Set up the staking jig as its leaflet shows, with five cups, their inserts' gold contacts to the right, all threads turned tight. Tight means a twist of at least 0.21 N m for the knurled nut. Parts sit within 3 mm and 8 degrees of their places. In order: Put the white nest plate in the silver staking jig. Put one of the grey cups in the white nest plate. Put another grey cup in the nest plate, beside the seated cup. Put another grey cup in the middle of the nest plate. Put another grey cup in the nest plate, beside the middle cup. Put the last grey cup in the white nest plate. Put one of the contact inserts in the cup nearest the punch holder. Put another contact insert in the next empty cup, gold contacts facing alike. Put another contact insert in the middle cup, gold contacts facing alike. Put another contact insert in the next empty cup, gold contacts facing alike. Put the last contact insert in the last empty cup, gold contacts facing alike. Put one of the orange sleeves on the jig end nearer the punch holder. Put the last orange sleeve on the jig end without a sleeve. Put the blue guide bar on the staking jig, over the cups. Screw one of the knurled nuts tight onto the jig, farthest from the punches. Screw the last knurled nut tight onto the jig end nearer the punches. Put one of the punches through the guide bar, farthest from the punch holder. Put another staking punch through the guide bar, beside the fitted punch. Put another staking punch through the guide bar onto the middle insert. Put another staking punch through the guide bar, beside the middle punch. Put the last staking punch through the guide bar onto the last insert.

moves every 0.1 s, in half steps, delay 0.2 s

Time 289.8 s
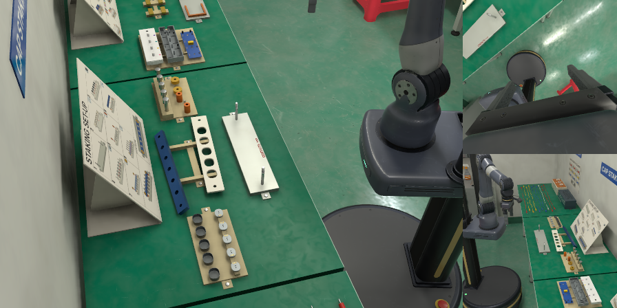C546 R560702600500600499502501600110e614626536

hold
B503497504
B510489513
B520478525
B528469535
B535463543
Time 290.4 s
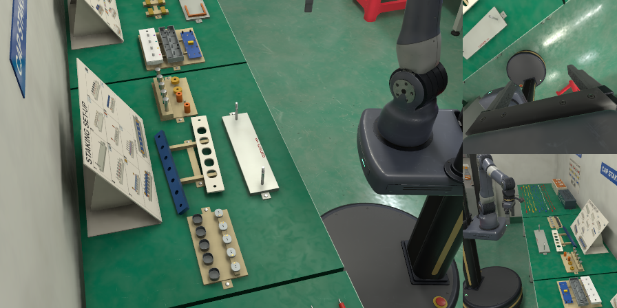C546 R553701601500600499498501600110e609625540

B539459549
B540458550
B538460548
B533465542
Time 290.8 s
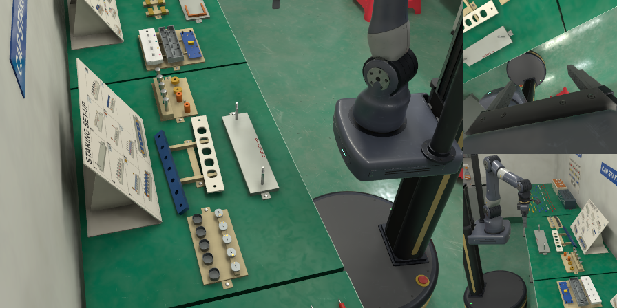C546 R526702605500600499484501599110e590626553

B525473532
B516482521
B507492509
hold
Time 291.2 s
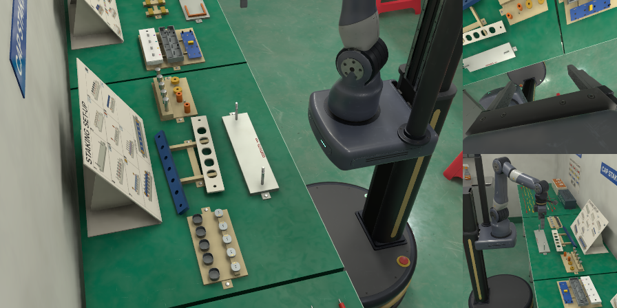C546 R506702606501600499474501597110e575626560

hold
hold
hold
R500500500
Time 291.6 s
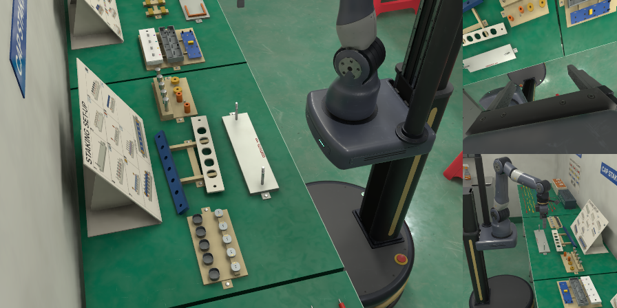C546 R506702605501600499474501596110e575626560

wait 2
R497510488500496500460
R491524472500490500460
R485540451500480500460
R481554436500468500464
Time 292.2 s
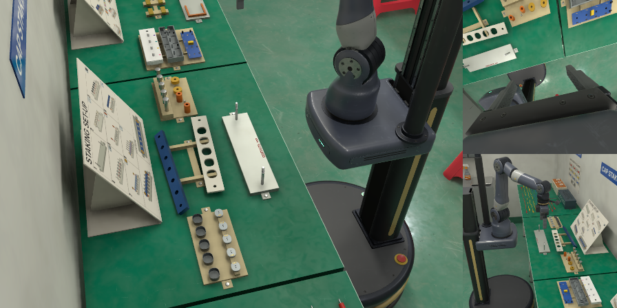C546 R505705601501600499468501595091e575625559

R479562426500460500500
R477566421499454502500
R475566420499448502500
R475566420500444500500
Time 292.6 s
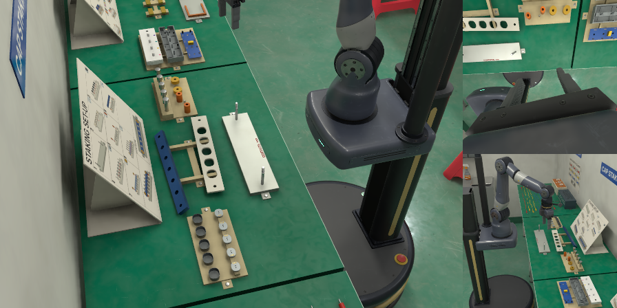C546 R500718587501600500444501583060e572626557

R475566420500442500500
R477566421499440502500
R477568421499440502500
R477568421499442502500
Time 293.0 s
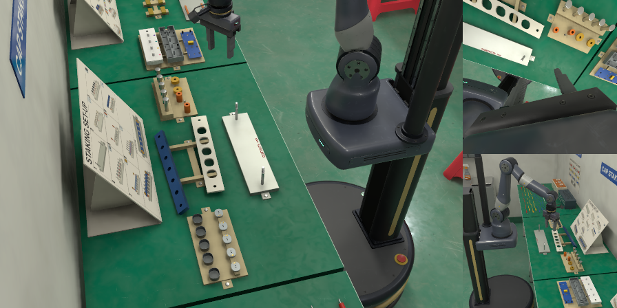C546 R494735567501600500411500545060e564628555

R475566420499444502500
R474566422500446500500
R476568423500450500500
R477572426499454502500
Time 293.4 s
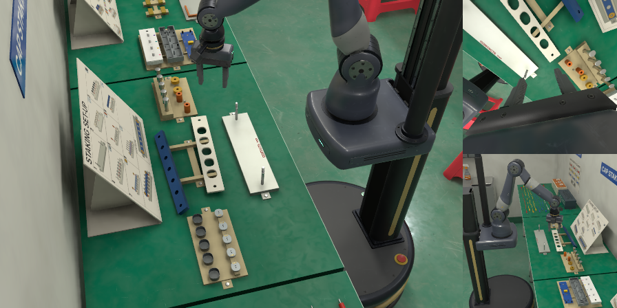C546 R490748551501600501400501509060e552632550

R479578435499466502500
R482580448497478501500
R489570466497488501500
R495556482
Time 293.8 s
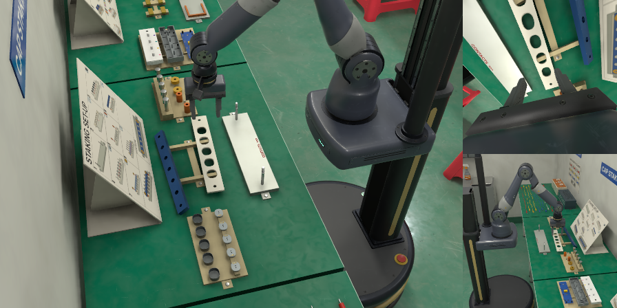C546 R485765537500600500402500482060e538640543

R499532493
R501514498500500500500
hold
hold
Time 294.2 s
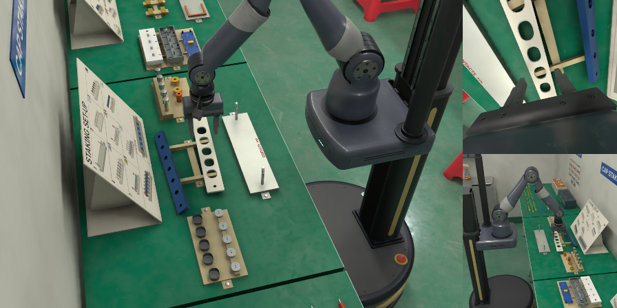C546 R484774534500600500402500480060e533645541

R499498502
hold
hold
hold
R502498501
hold
R502498501
hold
hold
hold
R502498501
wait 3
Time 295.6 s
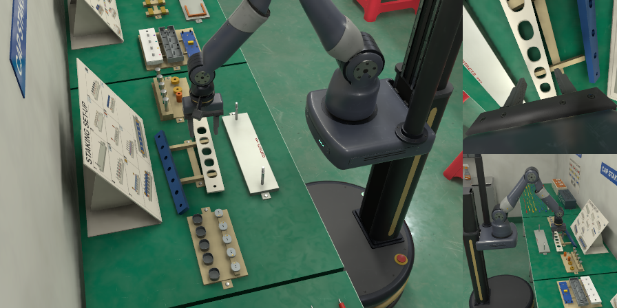C546 R484773534500600500402500480060e533645541

R503506493
R506514483
R507522479499498502500
R506528481
R505528489
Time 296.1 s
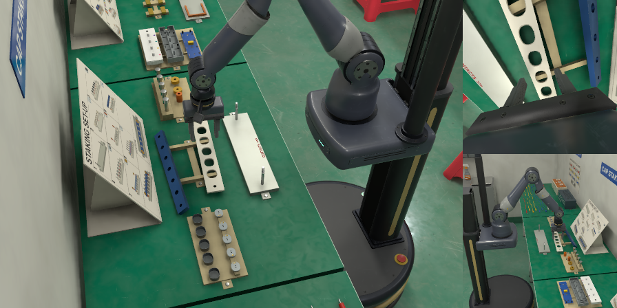C546 R485777531500600500402500479060e531646539

R502526495
R503516499
R500506500
hold
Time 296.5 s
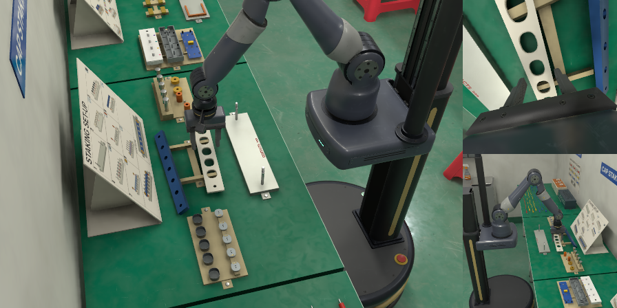C546 R486782529500600500402500479060e528650538

hold
R502498501500500500460
R502498501500500500460
R501498503500500500460
R501500503500500500460
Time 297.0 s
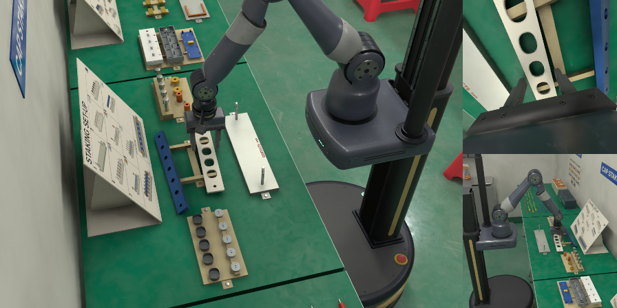C546 R486782529500600500402500479055e528650538

R502500501500500500490
R502500501500500500490
R502500501500500500490
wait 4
R502486501
R502470501
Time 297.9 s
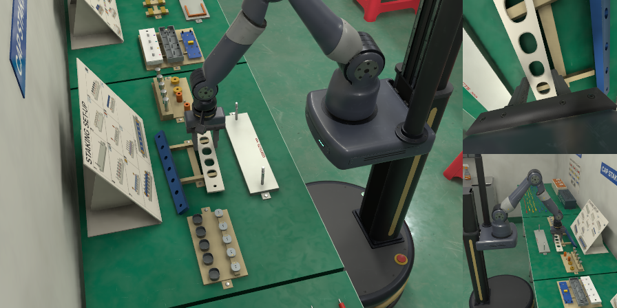C546 R486782529500600500402500479048e528650538

R506448501
R517430501
R534426502500498500500
R552436502500496500500
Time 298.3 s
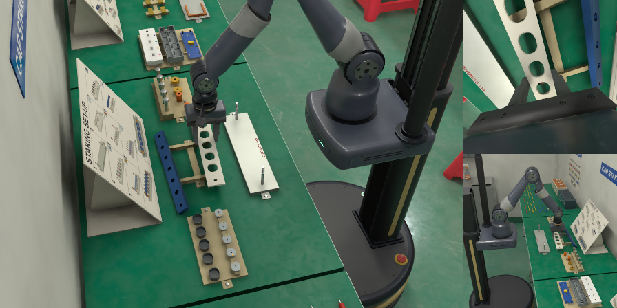C546 R488770529499600500402499479048e535643539

R570460501501494498500
R578482503499494497500
R565496503
R548502502500498500500
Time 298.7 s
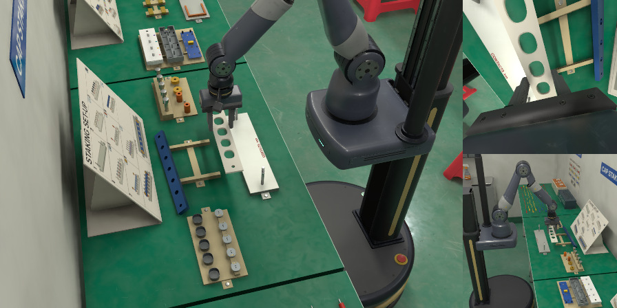C546 R501762530500600500403500475048e549634540

R526504501
R511502501
R504500502
hold
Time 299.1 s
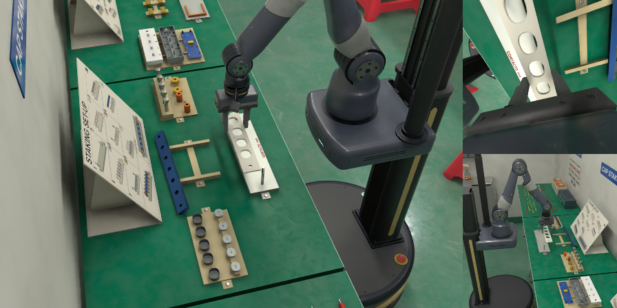C546 R508763530500600500403500475048e553632541

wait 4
R512500503
R523502506
R533502509500498500500
R537504510
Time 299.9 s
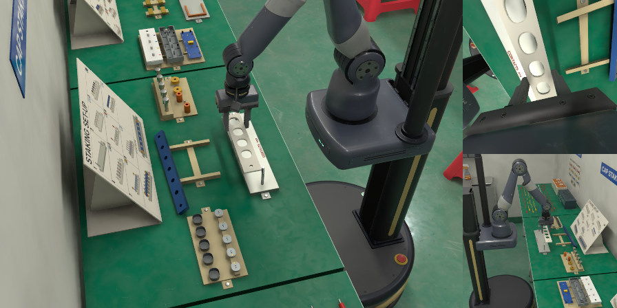C546 R510763530500600500403500475048e554632541

R527504508
R514506504
R505510502
R502514501
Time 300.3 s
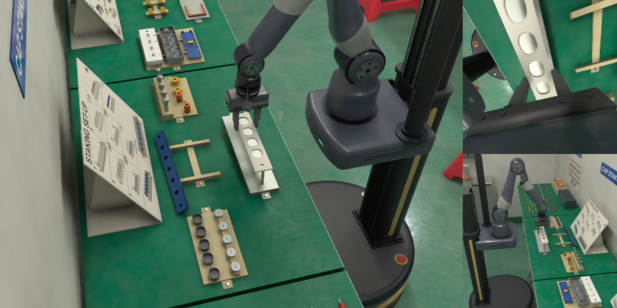C546 R516764532500600500404500474048e556631541

R500522500
R500532500
R500542500
R500548500
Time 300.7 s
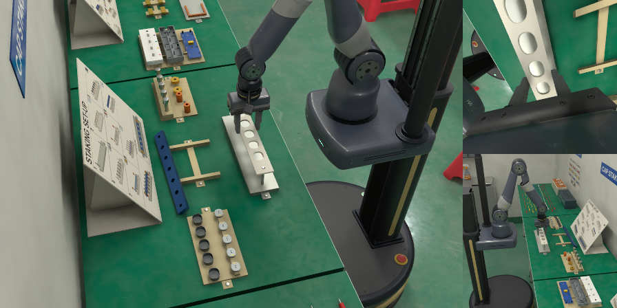C546 R516769532500600500404500474048e550633540

R500550500
R500542500
R502528501
R500514500
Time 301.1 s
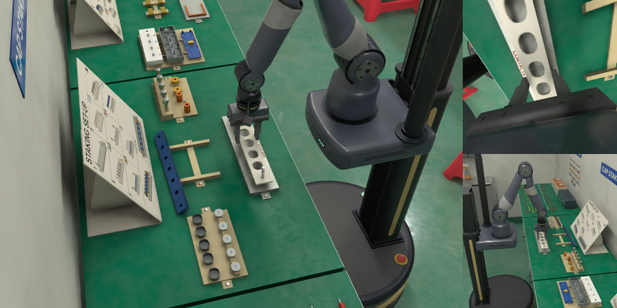C546 R516779532500600500403500474048e540640538

hold
R500500500
hold
hold
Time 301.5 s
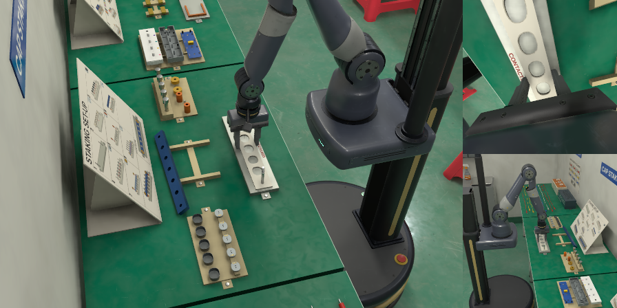C546 R516782532500600500404500474048e538641537

R502500501500500500510
hold
hold
hold
hold
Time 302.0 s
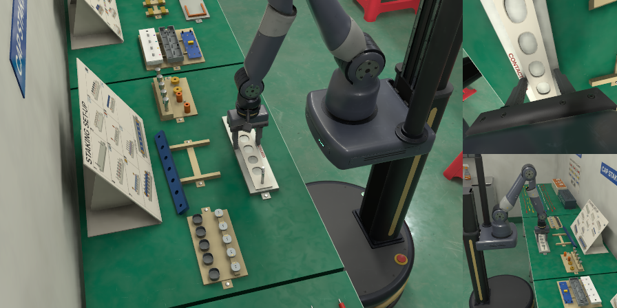C546 R516782532500600500404500474058e538641537

hold
R500484500
R498468495500500500480
R490456478
R480452458
R472466437
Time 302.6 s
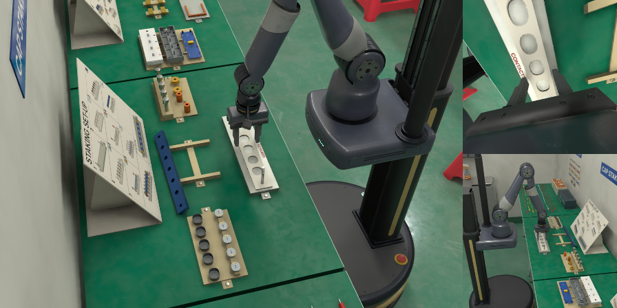C546 R515776530500600500404500474043e544638537

R463482422
R459494416
R458496413
R459498411497498501500
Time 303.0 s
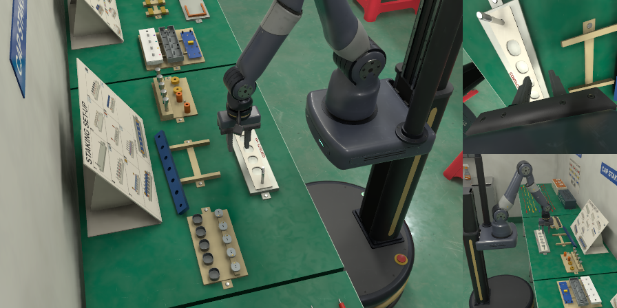C546 R507771513500600501404500474038e545638530

R457498410
R458498413
R459498411
R460498414
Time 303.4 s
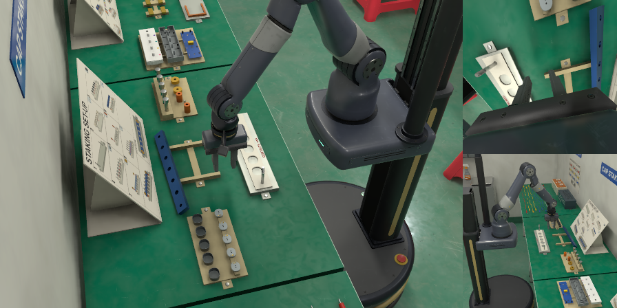C546 R498771493500600500404500473038e541644520

R460498414
R458502413
R459504416
R470508436
